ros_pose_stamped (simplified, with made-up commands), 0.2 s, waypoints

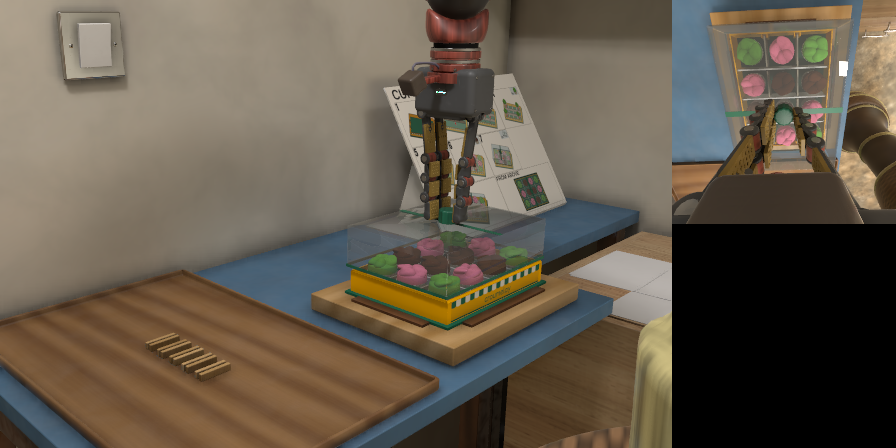R 329 -690 147, 0 1 -100, -91 41 0, 24. Camera 125 243 393, 35 -89 -28, -93 -36 0
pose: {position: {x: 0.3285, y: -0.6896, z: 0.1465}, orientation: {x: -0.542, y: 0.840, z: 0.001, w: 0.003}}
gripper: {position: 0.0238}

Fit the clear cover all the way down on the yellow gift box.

pose: {position: {x: 0.3287, y: -0.6888, z: 0.1361}, orientation: {x: -0.546, y: 0.838, z: 0.001, w: -0.001}}
gripper: {position: 0.0115}
